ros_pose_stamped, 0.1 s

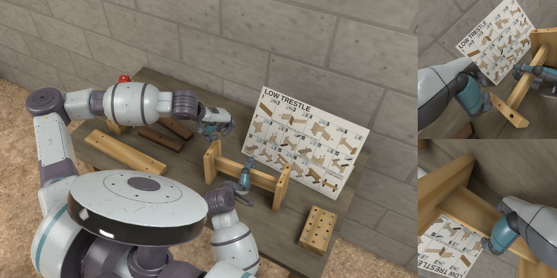R 675 19 99, 98 8 16, 16 2 -99, 25, tips 22 29 150, 30 81 151, 7 67 151. L 672 156 184, 0 0 -100, -90 43 0, 5, tips 24 -40 130, 27 -78 135, 9 -54 93. Base. Camera -73 -300 1222, 53 36 -77, 51 -86 -4
right_pose: {position: {x: 0.6746, y: 0.0193, z: 0.0986}, orientation: {x: -0.474, y: 0.441, z: -0.516, w: 0.561}}
right_gripper: {position: 0.0248}
right_thumb: {thumb_x: 0.0216, thumb_y: 0.0287, thumb_z: 0.1496}
right_index: {index_x: 0.0297, index_y: 0.0812, index_z: 0.1514}
right_middle: {middle_x: 0.0066, middle_y: 0.0665, middle_z: 0.1511}
left_pose: {position: {x: 0.6717, y: 0.1559, z: 0.1845}, orientation: {x: -0.534, y: 0.846, z: 0.000, w: 0.001}}
left_gripper: {position: 0.0050}
left_thumb: {thumb_x: 0.0237, thumb_y: -0.0405, thumb_z: 0.1298}
left_index: {index_x: 0.0265, index_y: -0.0776, index_z: 0.1349}
left_middle: {middle_x: 0.0087, middle_y: -0.0542, middle_z: 0.0927}
base: {forward: 0.0000, left: 0.0000, turn_left: 0.000}

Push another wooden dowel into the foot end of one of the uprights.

right_pose: {position: {x: 0.6760, y: 0.0194, z: 0.0990}, orientation: {x: -0.477, y: 0.437, z: -0.518, w: 0.560}}
right_gripper: {position: 0.0099}
right_thumb: {thumb_x: 0.0253, thumb_y: 0.0714, thumb_z: 0.1347}
right_index: {index_x: 0.0291, index_y: 0.0653, index_z: 0.1481}
right_middle: {middle_x: 0.0068, middle_y: 0.0583, middle_z: 0.1479}
left_pose: {position: {x: 0.6731, y: 0.1559, z: 0.1665}, orientation: {x: -0.534, y: 0.845, z: 0.000, w: 0.002}}
left_gripper: {position: 0.0083}
left_thumb: {thumb_x: 0.0239, thumb_y: -0.0372, thumb_z: 0.1353}
left_index: {index_x: 0.0265, index_y: -0.0776, index_z: 0.1348}
left_middle: {middle_x: 0.0087, middle_y: -0.0543, middle_z: 0.0929}
base: {forward: 0.0001, left: 0.0000, turn_left: 0.000}
